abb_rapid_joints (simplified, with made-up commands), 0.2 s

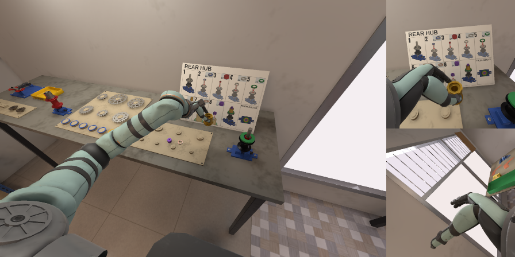R joints 48 138 11 141 -135 86 -18, 346 -275 588, 96 27 9, 27 -96 -4, 81, tips 13 -10 103, 18 89 104, 3 90 105. L joints 44 42 -29 110 60 -82 108, 556 119 164, 19 -61 -77, -95 -31 0, 16, tips 13 -19 105, 12 -59 105, 5 -38 53. Torso joints 296. Base. Head 18 41. Camera 110 26 547, 67 24 -70, 31 -95 -2
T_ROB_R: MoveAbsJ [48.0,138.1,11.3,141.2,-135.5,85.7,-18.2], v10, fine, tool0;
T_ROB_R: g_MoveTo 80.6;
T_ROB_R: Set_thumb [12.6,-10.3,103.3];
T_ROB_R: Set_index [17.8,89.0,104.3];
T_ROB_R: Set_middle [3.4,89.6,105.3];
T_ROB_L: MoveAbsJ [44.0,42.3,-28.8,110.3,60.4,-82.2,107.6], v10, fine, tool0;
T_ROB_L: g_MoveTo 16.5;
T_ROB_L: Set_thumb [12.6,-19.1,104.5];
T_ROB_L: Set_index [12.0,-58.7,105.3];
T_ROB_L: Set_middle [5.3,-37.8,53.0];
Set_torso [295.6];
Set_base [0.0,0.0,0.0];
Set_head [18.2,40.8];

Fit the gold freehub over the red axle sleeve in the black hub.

T_ROB_R: MoveAbsJ [48.2,138.0,11.2,141.3,-135.5,85.7,-18.3], v10, fine, tool0;
T_ROB_L: MoveAbsJ [50.0,37.9,-31.4,109.5,62.3,-86.6,110.3], v300, fine, tool0;
T_ROB_L: g_MoveTo 1.0;
T_ROB_L: Set_thumb [13.9,-36.1,100.4];
T_ROB_L: Set_index [14.5,-42.1,100.6];
T_ROB_L: Set_middle [5.3,-37.8,52.9];
Set_base [0.1,-0.1,0.0];
